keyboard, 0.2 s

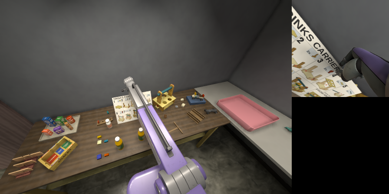R -114 652 754, 35 94 -7, -30 18 94, 0, tips 15 41 121, 17 55 121, 7 33 72, -8 28 65, -17 31 56. Base. Camera 897, 0 67 74, 100 0 0

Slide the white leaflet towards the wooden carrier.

> d7 w2
